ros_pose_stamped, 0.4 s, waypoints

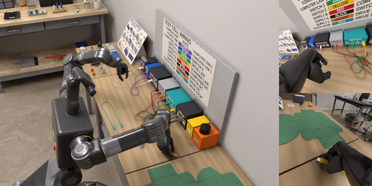R 529 -183 16, 30 -33 -89, -74 -67 0, 5, tips 16 31 125, 16 59 127, 6 43 74, -10 40 66, -22 39 60. L 420 317 240, 13 -22 -97, -87 -50 0, 12, tips 14 -28 124, 15 -66 126, 7 -43 74, -10 -40 66, -21 -39 59. Base. Camera 5 -1066 1183, 28 75 -59, 94 -35 0
right_pose: {position: {x: 0.5293, y: -0.1832, z: 0.0155}, orientation: {x: 0.890, y: -0.395, z: 0.211, w: 0.093}}
right_gripper: {position: 0.0050}
right_thumb: {thumb_x: 0.0159, thumb_y: 0.0312, thumb_z: 0.1255}
right_index: {index_x: 0.0156, index_y: 0.0590, index_z: 0.1266}
right_middle: {middle_x: 0.0064, middle_y: 0.0435, middle_z: 0.0740}
right_ring: {ring_x: -0.0102, ring_y: 0.0402, ring_z: 0.0660}
right_little: {little_x: -0.0216, little_y: 0.0388, little_z: 0.0599}
left_pose: {position: {x: 0.4200, y: 0.3171, z: 0.2402}, orientation: {x: 0.859, y: -0.496, z: 0.111, w: 0.064}}
left_gripper: {position: 0.0121}
left_thumb: {thumb_x: 0.0144, thumb_y: -0.0276, thumb_z: 0.1241}
left_index: {index_x: 0.0150, index_y: -0.0661, index_z: 0.1256}
left_middle: {middle_x: 0.0067, middle_y: -0.0433, middle_z: 0.0736}
left_ring: {ring_x: -0.0103, ring_y: -0.0400, ring_z: 0.0657}
left_little: {little_x: -0.0213, little_y: -0.0393, little_z: 0.0595}
base: {forward: 0.0000, left: 0.0000, turn_left: 0.000}

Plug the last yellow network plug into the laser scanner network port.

right_pose: {position: {x: 0.5287, y: -0.1839, z: 0.0135}, orientation: {x: 0.890, y: -0.395, z: 0.210, w: 0.093}}
right_gripper: {position: 0.0000}
right_thumb: {thumb_x: 0.0203, thumb_y: 0.0738, thumb_z: 0.1019}
right_index: {index_x: 0.0237, index_y: 0.0194, index_z: 0.1018}
right_middle: {middle_x: 0.0065, middle_y: 0.0435, middle_z: 0.0710}
right_ring: {ring_x: -0.0102, ring_y: 0.0402, ring_z: 0.0630}
right_little: {little_x: -0.0204, little_y: 0.0390, little_z: 0.0565}
left_pose: {position: {x: 0.4203, y: 0.3169, z: 0.2402}, orientation: {x: 0.859, y: -0.496, z: 0.111, w: 0.064}}
left_gripper: {position: 0.0117}
left_thumb: {thumb_x: 0.0145, thumb_y: -0.0276, thumb_z: 0.1241}
left_index: {index_x: 0.0148, index_y: -0.0665, index_z: 0.1250}
left_middle: {middle_x: 0.0066, middle_y: -0.0434, middle_z: 0.0737}
left_ring: {ring_x: -0.0104, ring_y: -0.0399, ring_z: 0.0657}
left_little: {little_x: -0.0210, little_y: -0.0394, little_z: 0.0595}
base: {forward: 0.0000, left: -0.0001, turn_left: 0.000}
